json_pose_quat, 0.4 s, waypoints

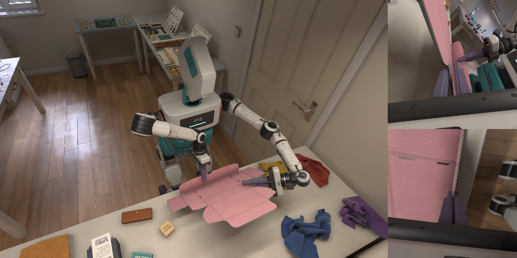R 356 -59 83, 33 1 -94, -94 3 -33, 3. L 515 83 155, -48 -80 -36, -60 0 80, 12. Base. Camera 895 -398 1054, -65 32 -69, 43 90 2
{"right": {"position": [0.356, -0.059, 0.083], "rotation": [0.125, -0.687, 0.706, -0.114], "gripper": 0.003}, "left": {"position": [0.515, 0.083, 0.155], "rotation": [0.567, 0.708, -0.421, 0.001], "gripper": 0.012}, "base": [0.000, 0.000, 0.000]}

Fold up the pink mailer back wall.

{"right": {"position": [0.355, -0.059, 0.078], "rotation": [0.116, -0.685, 0.708, -0.125], "gripper": 0.000}, "left": {"position": [0.509, 0.085, 0.155], "rotation": [0.546, 0.700, -0.460, 0.021], "gripper": 0.000}}
